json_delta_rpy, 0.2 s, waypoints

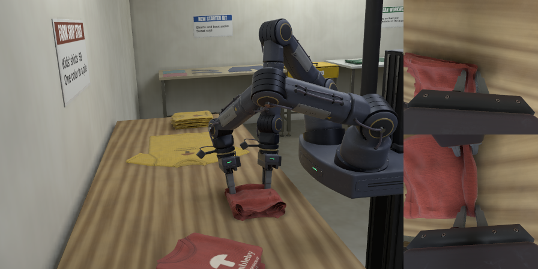R 337 16 17, 11 20 -97, 0 -98 -20, 21. L 461 14 18, -10 20 -97, 0 -98 -21, 21. Base. Camera 679 1285 588, -9 -96 -27, -99 11 -5

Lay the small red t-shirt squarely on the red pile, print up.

{"right": {"position": {"x": -0.5, "y": 1.9, "z": -1.7}, "rotation": {"roll": 1.7, "pitch": 0.1, "yaw": 0.0}, "grip": 0.16}, "left": {"position": {"x": -0.2, "y": 3.4, "z": -2.8}, "rotation": {"roll": 1.5, "pitch": 0.1, "yaw": 0.0}, "grip": 0.16}}
